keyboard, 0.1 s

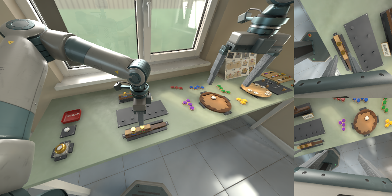R 325 219 334, 0 100 0, 100 0 -9, 128. L -29 417 300, 0 100 0, -2 0 100, 44. Camera 540, 0 67 74, 100 0 0

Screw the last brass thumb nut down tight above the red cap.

L> r10
